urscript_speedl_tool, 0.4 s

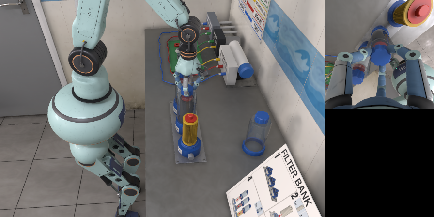R 73 699 873, -1 100 0, -96 -1 -27, 43, tips 0 -29 146, 31 9 146, -20 20 145. Base. Camera 931, -2 68 74, 100 3 0

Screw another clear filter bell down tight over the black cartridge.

speedl(in_tool([0.000, 0.000, -0.002, 0.00, 0.00, 0.12]), a=5)
rq_move(204)
set_thumb([0.000, 0.000, 0.000])
set_index([-0.006, 0.010, -0.003])
set_middle([-0.006, -0.013, -0.001])
set_base([0.000, 0.000, 0.000])
